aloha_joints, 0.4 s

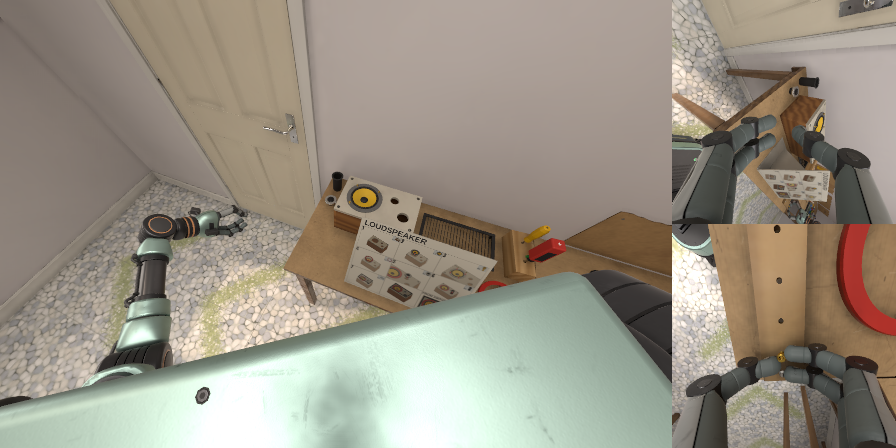R joints -35 47 38 101 -38 -38, 5 -670 798, 0 0 -100, 84 -55 0, 2, tips 0 -12 129, 12 9 131, -12 7 130. L joints 12 19 81 66 -70 111, 576 208 1031, 41 -68 -61, 32 -52 79, 17, tips 0 17 145, 12 -16 147, -12 -17 147. Torso joints 924. Base. Camera 118 -16 1670, 50 -11 -86, -21 -98 0
[0.215, 0.329, 1.408, 1.157, -1.230, 1.940, 0.13, 0.000, 0.017, 0.145, 0.012, -0.016, 0.147, -0.012, -0.017, 0.147, -0.619, 0.827, 0.670, 1.754, -0.656, -0.661, 0.02, 0.000, -0.012, 0.129, 0.012, 0.009, 0.131, -0.012, 0.007, 0.130, 0.924, 0.000, 0.000, 0.000]

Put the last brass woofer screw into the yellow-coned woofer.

[0.216, 0.329, 1.407, 1.157, -1.230, 1.940, 0.13, 0.000, 0.018, 0.145, 0.012, -0.016, 0.147, -0.012, -0.016, 0.147, -0.795, 0.917, 0.880, 1.789, -0.607, -0.500, 0.01, 0.000, -0.011, 0.129, 0.012, 0.007, 0.130, -0.012, 0.007, 0.130, 0.924, 0.000, 0.000, 0.000]
